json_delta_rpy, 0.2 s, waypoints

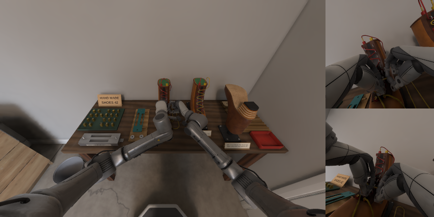R 705 -40 106, 42 71 -56, 71 12 69, 0, tips 19 44 122, 20 58 123, 7 47 76, -11 43 68. L 697 -15 109, 59 -12 -80, -80 -21 -56, 0, tips 18 -43 123, 20 -57 124, 7 -48 69, -11 -46 61. Base. Head 0 42. Camera 139 0 616, 74 0 -67, 0 -100 0

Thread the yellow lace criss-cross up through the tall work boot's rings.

{"right": {"position": {"x": -0.1, "y": 0.0, "z": 0.3}, "thumb": {"thumb_x": 0.8, "thumb_y": 9.9, "thumb_z": -4.3}, "index": {"index_x": 1.7, "index_y": -9.7, "index_z": -5.1}, "middle": {"middle_x": 0.0, "middle_y": 0.0, "middle_z": -3.0}, "ring": {"ring_x": 0.0, "ring_y": 0.0, "ring_z": -3.0}}, "left": {"position": {"x": 0.1, "y": -0.6, "z": 0.0}, "rotation": {"roll": 0.0, "pitch": 0.0, "yaw": 0.1}, "thumb": {"thumb_x": 1.0, "thumb_y": -6.0, "thumb_z": -2.1}, "index": {"index_x": 1.0, "index_y": 6.0, "index_z": -3.0}, "middle": {"middle_x": 0.0, "middle_y": -0.1, "middle_z": 0.5}, "ring": {"ring_x": 0.0, "ring_y": 0.2, "ring_z": 0.5}}}
